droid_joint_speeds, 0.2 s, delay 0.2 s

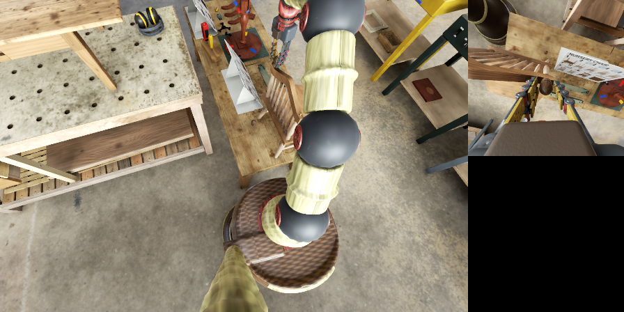R joints 15 35 21 64 0 60 -129, 726 -188 520, -1 0 -100, 91 40 -1, 37. Torso joints 330. Base. Camera 35 176 1236, 35 -8 -93, -23 -97 0

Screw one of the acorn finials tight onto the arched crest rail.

[0.00, 0.00, 0.00, 0.00, 0.00, 0.00, 0.00, 1.00, 0.000, 0.000, 0.000, 0.00]
